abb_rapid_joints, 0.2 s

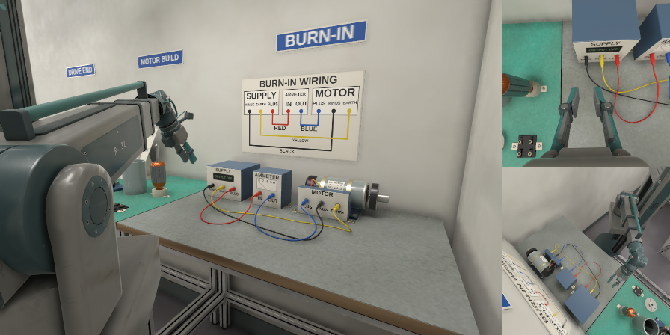R joints -86 100 84 84 -21 -71 37, 179 718 183, 37 45 -81, 77 -64 0, 25. Torso joints 545. Base. Camera 238 -257 337, 17 97 -19, 99 -17 0
MoveAbsJ [-85.8,100.4,83.5,83.5,-20.8,-71.2,37.2], vmax, fine, tool0;
g_MoveTo 25.0;
Set_torso [545.2];
Set_base [0.0,0.0,0.0];

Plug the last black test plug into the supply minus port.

Stop;
